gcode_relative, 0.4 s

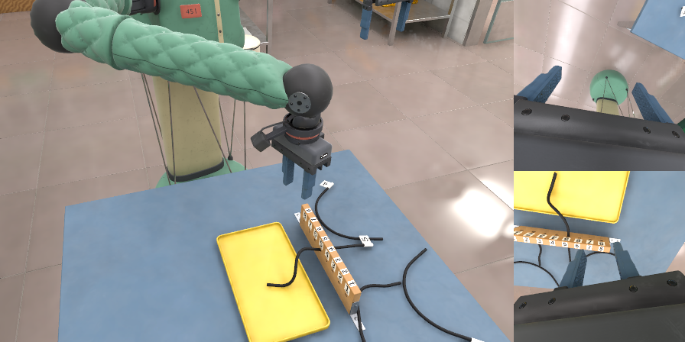R 960 -127 154, -1 0 -100, -98 -20 1, 42. L 679 295 301, 0 0 -100, 0 -100 0, 110. Camera 1470 -482 692, -69 36 -63, 46 89 0

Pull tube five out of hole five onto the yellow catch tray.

T1 G91 G1 X63.6 Y44.8 Z-26.2 A0.2 B-0.1 C-15.3 S37.5
T2 G91 G1 X0.0 Y-0.1 Z0.0
